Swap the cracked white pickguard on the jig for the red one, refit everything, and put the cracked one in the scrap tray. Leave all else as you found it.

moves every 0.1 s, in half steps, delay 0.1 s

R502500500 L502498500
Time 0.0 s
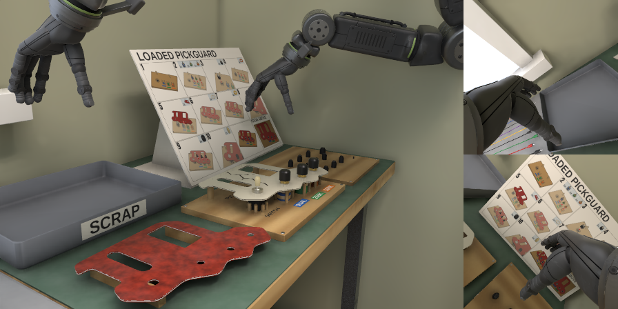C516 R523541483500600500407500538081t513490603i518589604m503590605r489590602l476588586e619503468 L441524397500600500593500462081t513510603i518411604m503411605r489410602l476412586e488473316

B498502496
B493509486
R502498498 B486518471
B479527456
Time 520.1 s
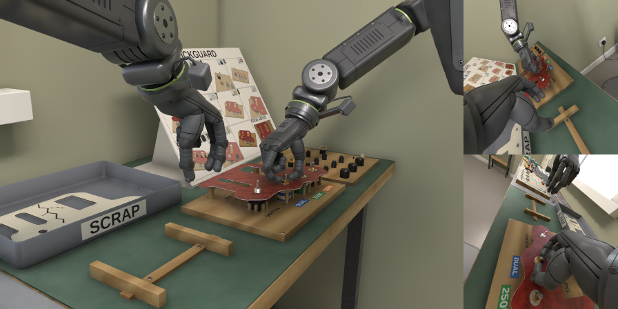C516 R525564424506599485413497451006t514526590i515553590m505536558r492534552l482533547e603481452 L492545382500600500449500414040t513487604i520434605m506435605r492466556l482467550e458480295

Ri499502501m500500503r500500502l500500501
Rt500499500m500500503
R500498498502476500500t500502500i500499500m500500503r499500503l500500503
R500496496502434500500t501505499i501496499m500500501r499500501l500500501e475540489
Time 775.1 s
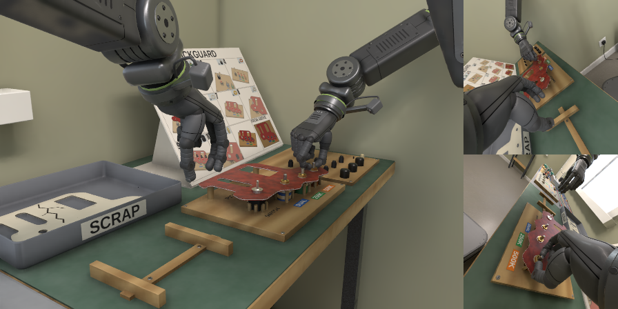C516 R541564444495600497419494441003t515529590i515551590m505536557r492534551l482534546e621481453 L492545382500600500449500414040t513487604i520434605m506435605r492466556l482467550e458479295

R498498496498424500500i500502500e462538496
R498498496500382500500i500501500
R498496496500362502500e388536492
R498496496498354502500
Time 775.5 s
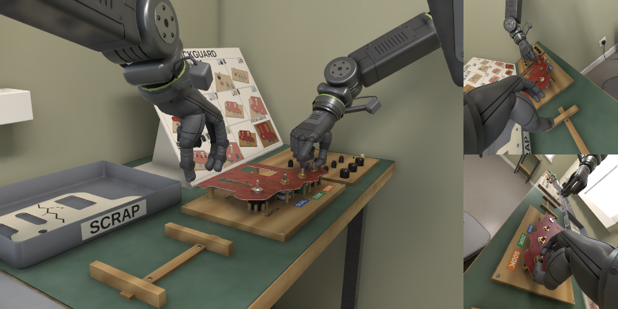C516 R541564443495600496428494431005t514527590i515553590m505536558r492534552l482534547e619485453 L492545382500600500449500414040t513487604i520434605m506435605r492466556l482467550e458479295

R500498496498360500500i500499501m500500504r500500503l500499503e364512478
R500498496498396500500t500502500i500500501
R500496496500446498500t500506498i500496499m500500502r500501501l500500501
R502496500500516498500t501509496i501493497m500500497r500500498l501500498
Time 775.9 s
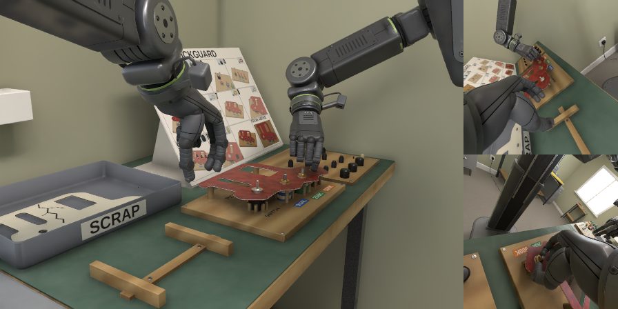C516 R541565443499600493500493400005t515527590i515553591m505536561r492533554l482533549e601488451 L492545382500600500449500414040t513487604i520434605m506435605r492466556l482467550e458479295

R504496500500576500500t501509496i501493497m500500497e567488515
R504496500500618500500i501493497m500500497r500500498l501500498
R504496500500640500500m500500497r500500498l500500498e621474517
R504498500500648500500t501509496r500500498
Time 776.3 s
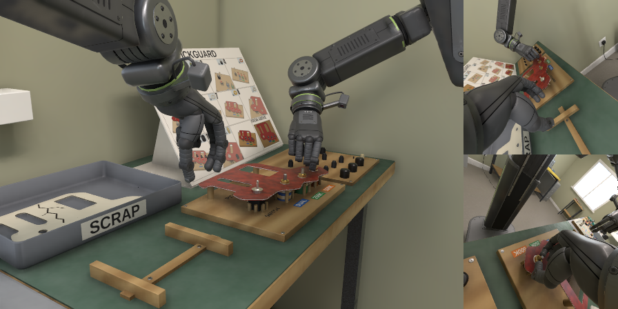C516 R541564443498600494479494402002t515529590i515551591m505536558r492534552l483533547e606487452 L492545382500600500448500414040t513487604i520434605m506435605r492466556l482467550e458479295

R504498500498642502500t501507497i501495498e596454506
R504498498498606504500t500502499i500498499m500500501r500500501
R502498498498556504500t500499500i500501500m500500502l500500501
R500498496498484502500t500499500i500502500
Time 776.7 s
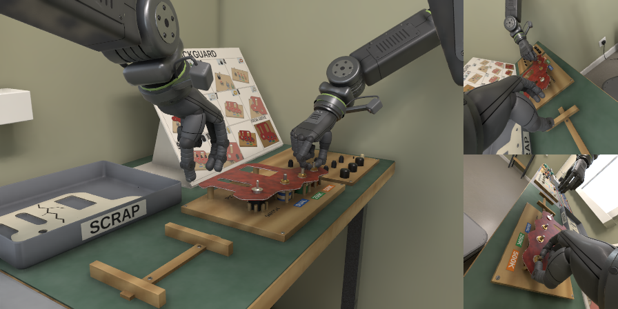C516 R541564444495600497419494441002t514529590i515551591m505536556r492533551l482533546e621481453 L493545382500600500449500414040t513487604i520434605m506435605r492466556l482467550e458479295

R498498496500424500500t501498500i500503500e458536498
R498498496500382500500i500502500
R498498496498362502500t500499500e390538491
R500498496498354502500
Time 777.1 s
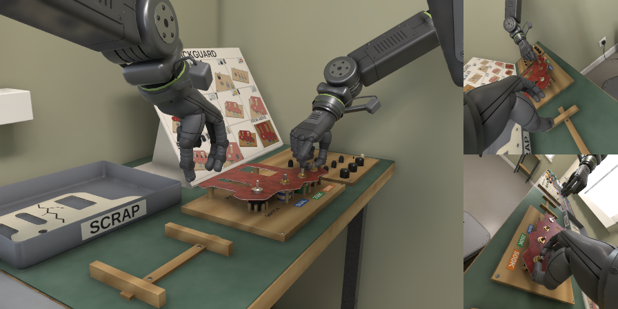C516 R541564443496600496434494425006t515527590i515554591m505536558r492534552l482533547e618484453 L492545382500600500449500414040t513487604i520434605m506435605r492466556l482467550e458479295

R501498494498358500500t500502500i500499501m500500505r499500503l500500503e368514476
R501496494498396500500t500501500i500500501m500500504
R500496496500446498500t500504498i500497499m500500502r500500502l500500502
R502496500500518500500t501507497i501494497m500500498r500501498l500501498e510492503
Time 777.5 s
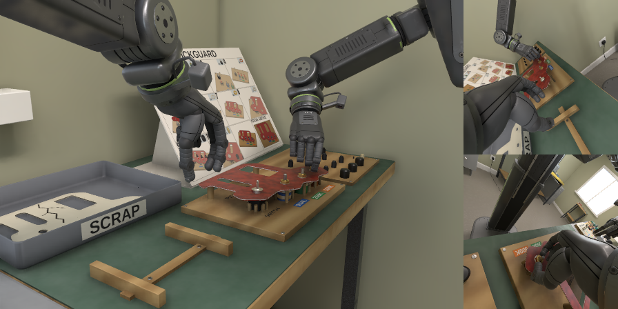C516 R541565443499600493500493400005t515527590i515554591m505536561r491533554l482533549e600487451 L492545382500600500449500414040t513487604i520434605m506435605r492466556l482467550e458479295

R504498500500576500500t501509496i501492496m500500497r500500497l501500498
R506498501500618500500t501507497i501495498m500500497l501500498e607482519
R506498501500638500500t501508496i501494498m500500497r500500498l501501498
R506498501498648500500t501509496r500500498l500500498e618470510
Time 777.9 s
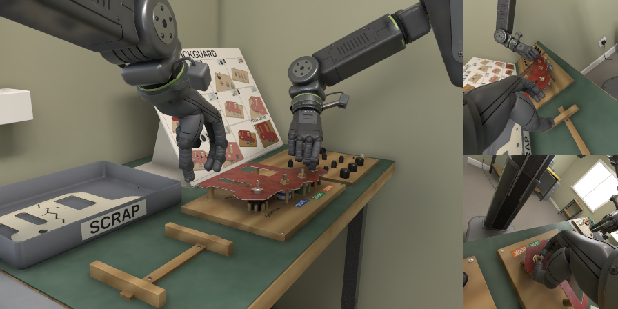C516 R540564443498600494479494402003t515528590i515551590m505536559r492534552l482533547e605486452 L492545382500600500449500414040t513487604i520434605m506435605r492466556l482467550e458479295

R506500501498642502500t501507497i501495498
R504498498498606504500t500502499i500498499m500500501r500500501l500499501e570472501
R502500498498562504500t500499500i500501500
Rt500498500
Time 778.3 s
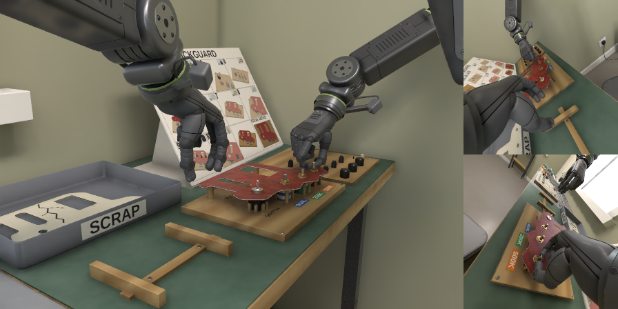C516 R541564444496600497424495436002t515529590i515551590m505536557r492534551l482533546e621481453 L493545382500600500449500414040t513487604i520434605m506435605r492466556l482467550e458479295

Rt501498500i500503500
Rt501497500i500503500
hold
Rt500498500
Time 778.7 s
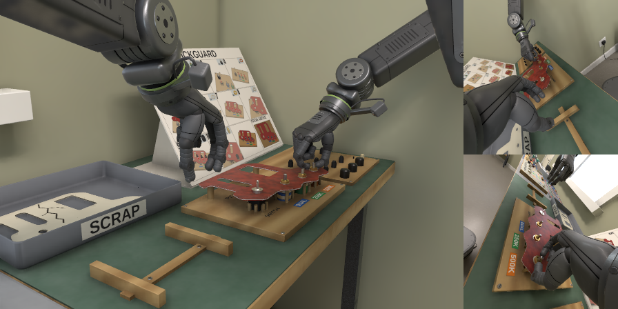C516 R541564444494600497413493451006t514526590i515553590m505536558r492534552l482533547e623480453 L492545382500600500449500414040t513487604i520434605m506435605r492466556l482467550e458479295

Rt500498501m500500502r500500501l500500501
R502498498500494500500t500499501i499502502m500500504r500500503l500500503
R503496494500458500500t500503500i500499501
R503494492500414500500t500501500i500500501r500500502e458536498
R503496494500378500500i500499500e422540496
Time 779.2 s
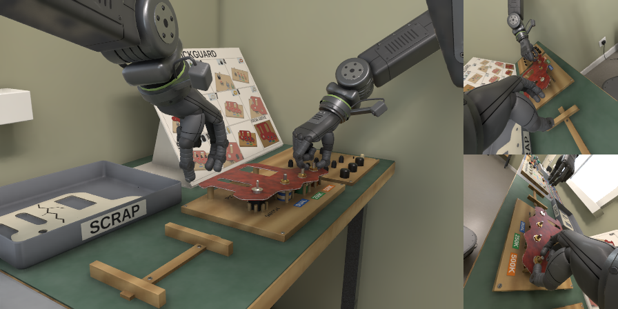C516 R541564443494600497415493447009t515524591i515556591m505536561r492534555l482533549e623481453 L492545382500600500449500414040t513487604i520434605m506435605r492466556l482467550e458479295

R500496496500360500500t500499500
R500498496500354500500
R501498494498360500500t500502500i500498500e368514478
R503496494498396500500t500501500i500499500
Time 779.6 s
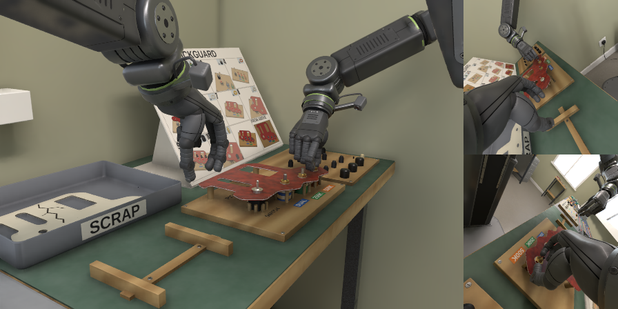C516 R541564443497600495458494410008t515525590i515555591m505536562r492534555l482533550e610487452 L492545382500600500449500414040t513487604i520434605m506435605r492466556l482467550e458479295

R500496496498446500500t500504499i500496499m500500499r500500499l500500499
R502496500500518500500t500507497i501493497m500500497r500500497l501500498e510492503
R502496502500578498500t500508496i501493496
R504496500500618500500t501506497i501496498m500500497l501500498e603482519
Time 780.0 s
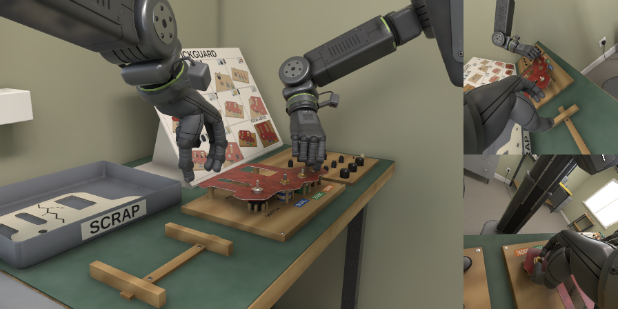C516 R541564442500600493506493400004t515527590i515551590m505536561r492534554l482533549e599487450 L492545382500600500449500414040t513487604i520434605m506435605r492466556l482467550e458479295

R504496498500638500500t501507497i501495498m500500497r500500498l500500498
R506498501500646500500t501508497i501494498r500500498
R506498501498642502500t501506498i501495498e592458506
R504498498498606504500t500502499i500498499m500500501r500500501
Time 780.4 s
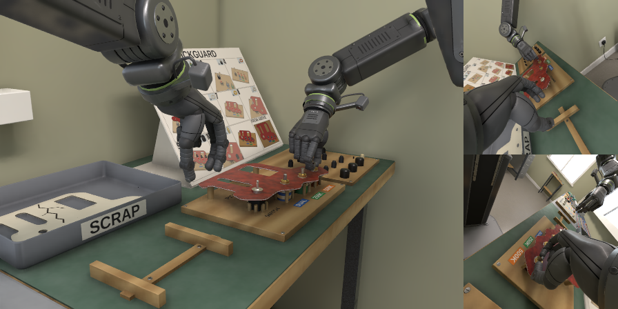C516 R541564443497600496444495417003t515528590i515551591m506536557r492534551l482533546e616484453 L492545382500600500449500414040t513487604i520434605m506435605r492466556l482467550e458479295

R502498498498556504500t500499500i500500499l500500501
R502498496498486502500t500498500i500501500
R500496496500424500500t500498500i500502500e460538498
R500496496500382500500t500498500
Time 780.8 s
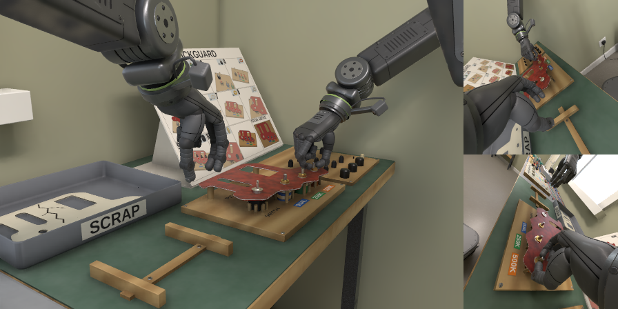C516 R541564443494600497416494446004t514527590i515551590m505536558r492533552l482533547e622480453 L492545382500600500449500414040t513487604i520434605m506435605r492466556l482467550e458479295

R498496498498362502500m500500502r500500501l501500501e394538491
R498498496498356502500t500499501i500501501m500500503r500500502
R500498496498360500500t500502501i500498501m500500504r500500503l500500503e370518478
R501498494498396500500t500501500i500499500l500500502
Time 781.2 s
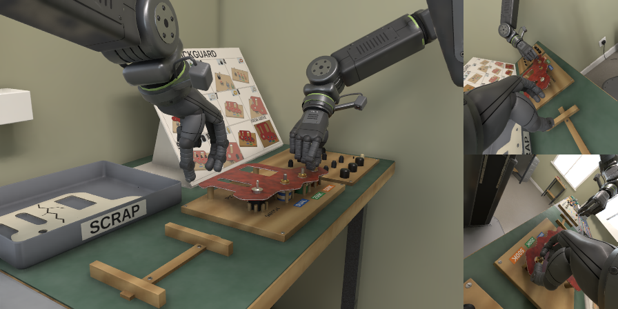C516 R541564443497600494467494406007t514525590i515553591m505536559r492533553l482533548e610486452 L492545382500600500449500414040t513487604i520434605m506435605r492466556l482467550e458479295

R502496496500446498500t500505498i500496498m500501500r500501500l500501500
R502496498500518498500t501508497i501494497m500500497r500500497l500500498
R504498502500578498500t501506498i501496498e567492513
R504498500500618500500m500500497r500500498l500500498
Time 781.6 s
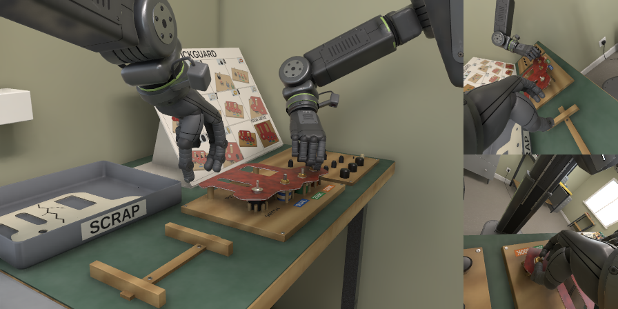C516 R541564442500600493508493401004t514527590i515551590m506537561r492534555l482533549e600487450 L492545382500600500449500414040t513487604i520434605m506435605r492466556l482467550e458479295

R504498500500638500500t501506497i501495498m500500497r500500498l501500498e619476514
R504498500500646502500t501507497r500500498
R504498500498642502500t500505498l500500499e592456506
R504498500498606504500t500502499i500498499m500500501r500500501l499500500
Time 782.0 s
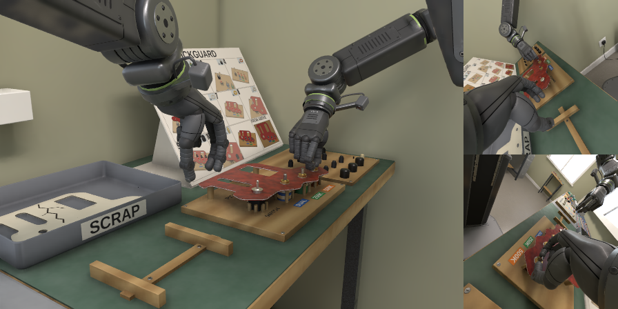C516 R541564443497600496444495417003t515528590i516551591m506536557r492534551l483533546e616484453 L492545382500600500449500414040t513487604i520434605m506435605r492466556l482467550e458479295

R504498498498556504500t500499500i500501500l500500501
R502496496498484502500t500498500l500500501
R500496496500424502500t500497501i500502500e462536498
R498498496500382500500m500500501
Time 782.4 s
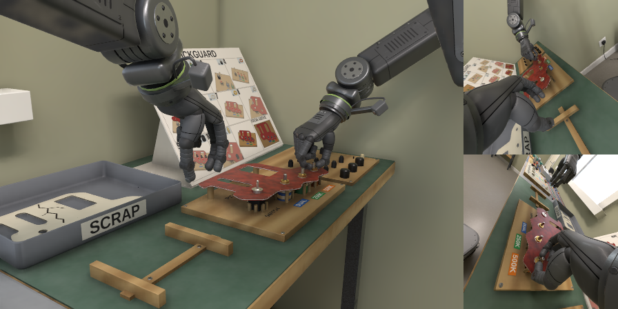C516 R541564443494600497416494446004t514527590i516551591m506536557r492533552l482533547e623480453 L492545382500600500449500414040t513487604i520434605m506435605r492466556l482467550e458479295

R498498498500362502500i499502500m500500503r500500502l500500501e390536493
R498498496498356500500t500499500i499502501m500500503
R500496496498360500500t500503500i500498501m500500504r500500503l501500503e363514480
R501496494498396500500t500502499i500499500m500500502
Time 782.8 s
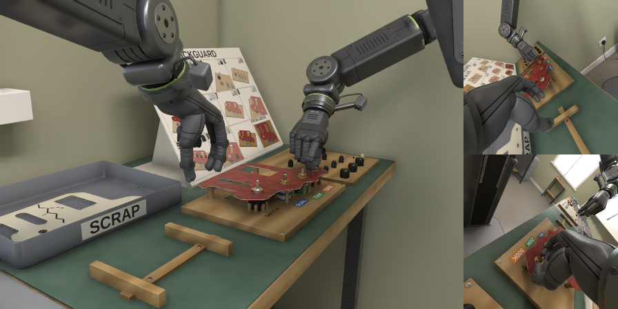C516 R541564443497600495458494410007t514525591i515553591m506536559r492533553l482533547e610486452 L492545382500600500449500414040t513487604i520434605m506435605r492466556l482467550e458479295

R502496496500446500500t501505498i501496498m499500500r500501500l500500501
R502498498500518500500t501507497i501495497m500500497r500500497l500500498
R504498500500578498500t500503499i500498499e565490513
R504498500500618498500t501503499m500500497r500500498l500500498
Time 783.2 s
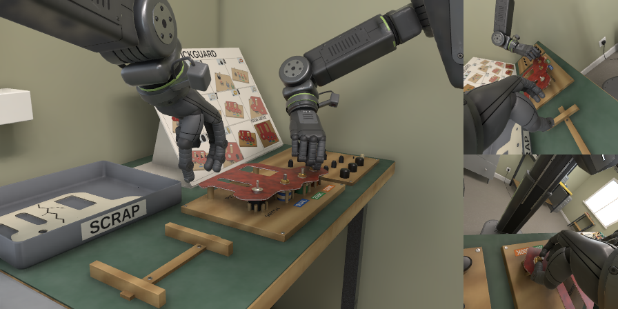C516 R541564442499600493508493401004t515527590i515551590m505536561r492534555l482533550e600487451 L492545382500600500449500414040t513487604i520434605m506435605r492466556l482467550e458479295

R504496498500638500500t501503499i500500501r499501498l500501498e619476514
R504498498498648502500t501504499i500499501e616466510
R504500498498644502500
R504500498496608504500t501502500i500501501m500500501r500500501l500500501
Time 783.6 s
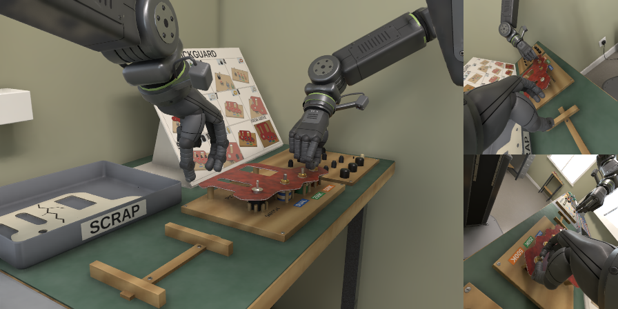C516 R541564443497600495453495412002t514528590i516549589m505536558r492534551l482534547e615484453 L492545382500600500449500414040t513487604i520434605m506435605r492466556l482467550e458479295

R504500498498556504500t500499500i499504501m500500502r500499502l501499502
R500498496498484502500t501496501i499506502m500499503r500499503l500499503
R498498496500424500500
R498498496500382500500i499504502m500500502r500500502e428546495
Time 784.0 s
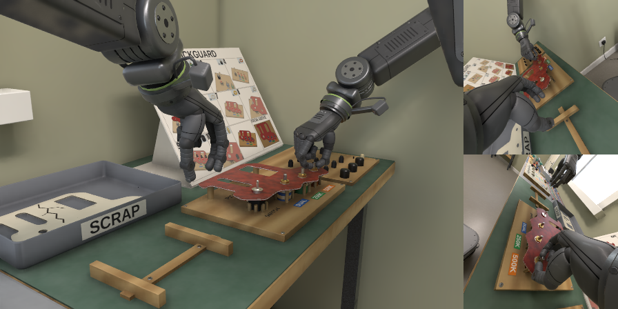C516 R541564443494600497416493446004t514527590i515552590m505536560r491534553l482533548e623480453 L492545382500600500449500414040t513487604i520434605m506435605r492466556l482467550e458479295

R500498498500362502500i500501500m500501502l501500501
R500498496498356502500r500500501e375528485
R500498496498360500500t500503500i501497500e368514478
R500496496498396500500t500502499i500498499
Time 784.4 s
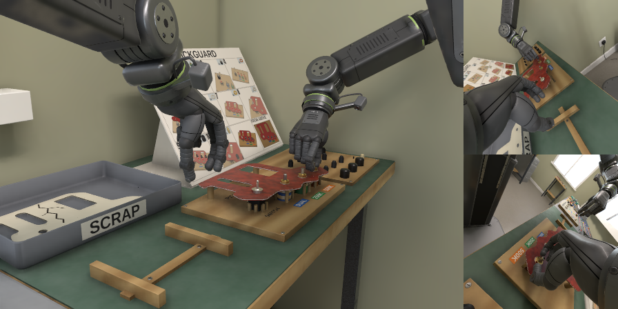C516 R541564443497600494467494406009t515524591i515555592m505536562r491533555l482533550e610487452 L492545382500600500449500414040t513487604i520434605m506435605r492466556l482467550e458479295

R500496496500446498500t500505498i500496498m500500499r500500499l500500499
R502496498500518498500t500507497i501494497m500500497r500500497l500500498e508492503
R504496500502578498500t500507497
R506498501500620500500t500505498i500498499m500500497r500500498l501500498e605482519
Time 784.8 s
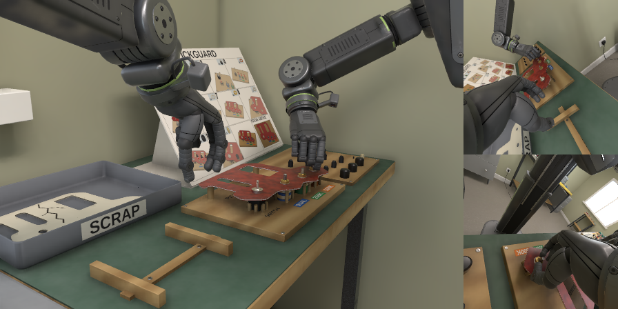C516 R541564442500600493506493400004t515527590i515551590m505536561r491533554l482533549e599487450 L492545382500600500449500414040t513487604i520434605m506435605r492466556l482467550e458479295

R506496499500640500500t501506498i500498500m500500497r500500498l501500498
R504498498498648502500t501507498i500497500r500500498e616468510
R504498498498642502500t501505498i500498500
R502498498498606504500t500501499i500500499m500500501r500500501
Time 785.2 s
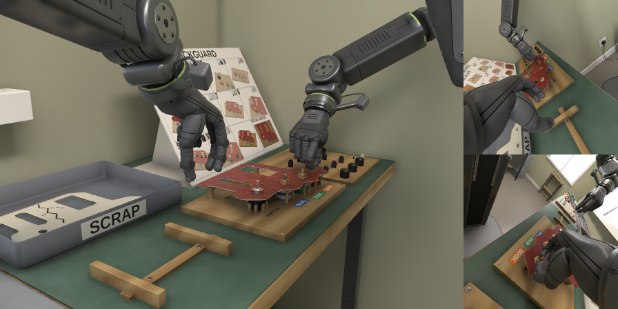C516 R541564443497600495452494412001t514528590i516548589m505536558r492533552l483533547e615483453 L493545382500600500449500414040t513487604i520434605m506435605r492466556l482467550e458479295

R502498498498556504500t500499500i500501500l500500501
R500498496498484502500t501498500i500502500
R498496496500424500500t501497500i500502500
R500496496500382500500t500498500i499503500m500500501r500500501l500500501e424546496
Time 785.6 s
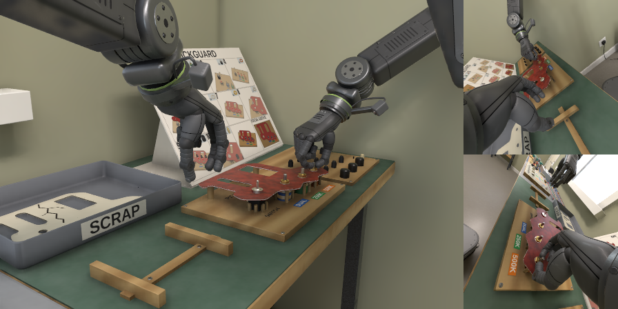C516 R541564443494600497416493446002t513528590i516549589m505536558r492533552l482533547e623480453 L492545382500600500449500414040t513487604i520434605m506435605r492466556l482467550e458479295

R500498498500362502500t500498500i499503501m500500502l500500501
R500498496498356502500i499503502r500500502l500500501e375528485
R500498496498360500500t501502501i500500502m500500503r500501503l500500502e368516478
R500498496498396500500t501501500i500500501
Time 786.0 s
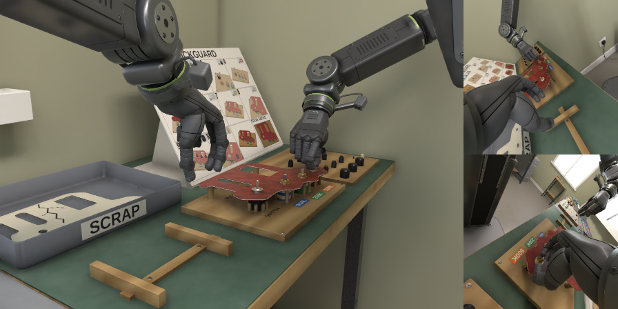C516 R541564443497600494467494406007t514525590i515553590m505536560r492533553l482533548e610486452 L492545382500600500449500414040t513487604i520434605m506435605r492466556l482467550e458479295

R500496496500446498500t501504499i501497499m500500501r500501500l501500500
R502496498500518498500t500499500i500499500m500501501r500500501l500500501e508494503
R504496500500578498500t500503499i500497499m500501500r500500499l501500500
R504496500500618500500t500507497i500495498m500500498r500500498l500500498e603480519
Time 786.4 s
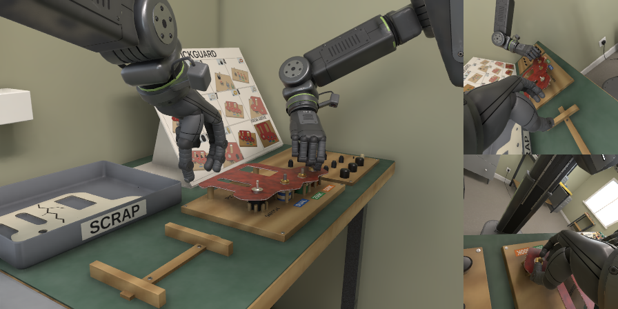C516 R541564442500600493506493400005t515526590i515552591m505536562r492534555l482533549e599487450 L492545382500600500449500414040t513487604i520434605m506435605r492466556l482467550e458479295

R504496500500638500500t501509496i502492496m500500497
R504498500500646502500i501493497r500500498l501500498e614468510
R504498502498642502500t501507498i501494498l501500499
R504498500498606504500t500502499i500498499m500500501l500500501
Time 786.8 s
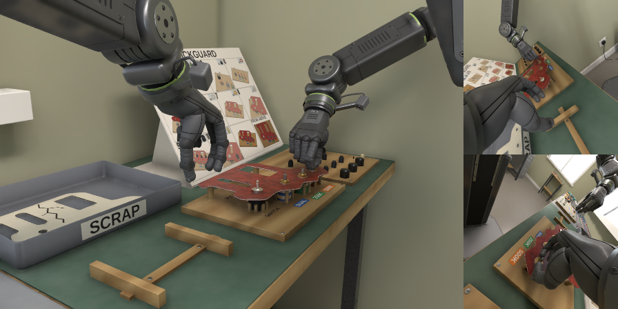C516 R541564443497600495453494412003t515527590i516550590m505537559r492534553l482533548e615483453 L492545382500600500449500414040t513487604i520434605m506435605r492466556l482467550e458479295

R502500500498564504500t500499500i500500499r500500501
Rt500498500i500501499
Rt500497501i500502500
Rt500496501i500503500
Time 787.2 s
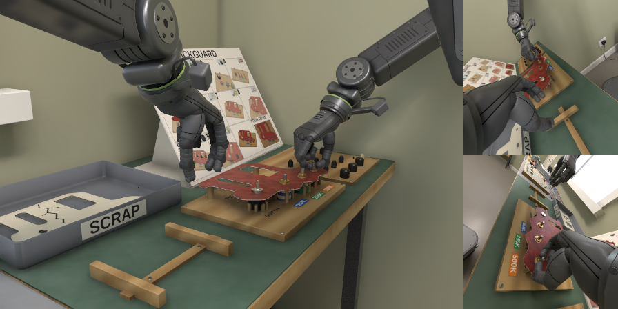C516 R541564443494600497414493450004t515527590i515551590m505537560r492534553l482533548e623479453 L492545382500600500449500414040t513487604i520434605m506435605r492466556l482467550e458479295

Rt500497500i499504500m500500501
Rt500498500i499504501r500500501l500500501
R502498498m500500502
R502498498500492500500i500501501r500500502l500500501
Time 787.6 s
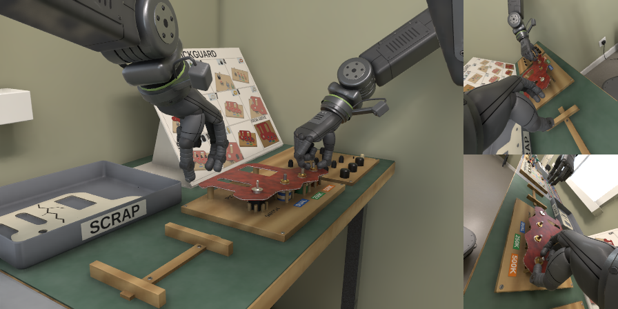C516 R541564443494600497413493451009t514524590i515554590m505537561r492534554l482533548e623479453 L492545382500600500449500414040t513487604i520434605m506435605r492466556l482467550e458479295

R502496498500456500500t500503499i500497499r500500501
R500496496500414500500t500501500i500499500e458542498
R498496498500378500500t500503499i500497499
R498498498500362500500t500499501i500500501e388538492
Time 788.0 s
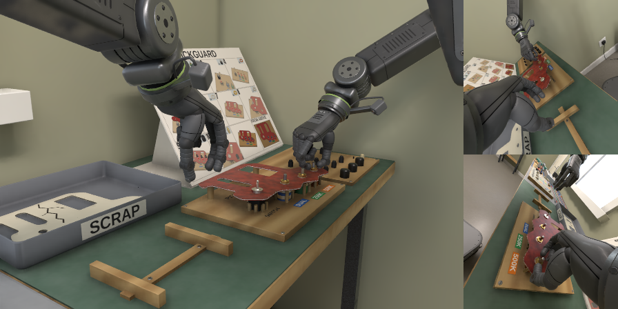C516 R542564443495600496422494437008t514525590i515555591m505537562r492534555l482533550e622482453 L492545382500600500449500414040t513487604i520434605m506435605r492466556l482467550e458479295

R498498496498354500500
R501498494498360500500t500501501i500498501e368514478
R501498494498396500500t500501500i500499500
R502496496500446500500t501504498i501496498m500500499r500500499
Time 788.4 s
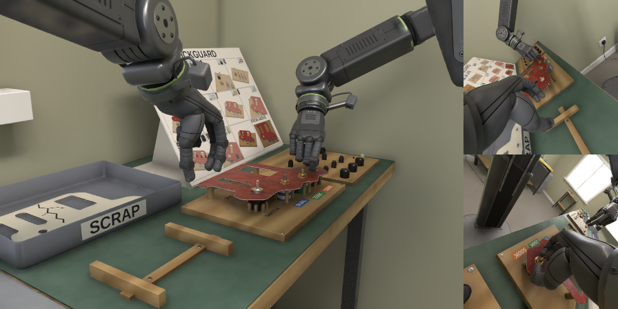C516 R541564443498600494485494401008t514524591i515554592m505537562r492534555l482533550e605487452 L492545382500600500449500414040t513487604i520434605m506435605r492466556l482467550e458479295

R502496500500518500500t500504500i500497500m500500501r499500500e510492503
R504496502500578500500t500502499i500497499m500500499
R504498502500618500500t500502499i500497499m500500498r500500498l500500499e601482519
R504498500500638500500t501503498i501497498l501500498
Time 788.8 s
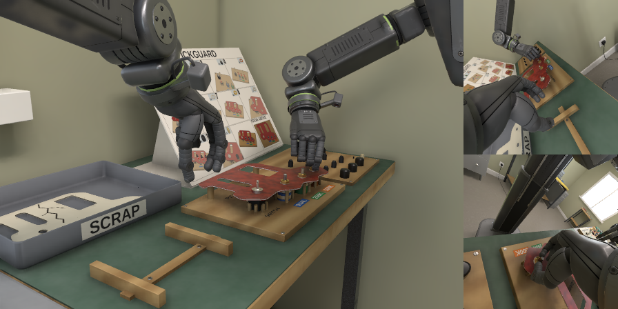C516 R541564442499600493494493400004t514527590i515551591m505536562r491534555l482533550e602486451 L492545382500600500449500414040t513487604i520434605m506435605r492466556l482467550e458479295

R506498501498646500500t501504498i501496498m500500497e614468510
R506498501498642502500t501503499i501497499m500500498r500500499
R506498501496606504500t500501500i500499500m500500501l500500501
R504498498498556504500t500499500i499500500r500500501
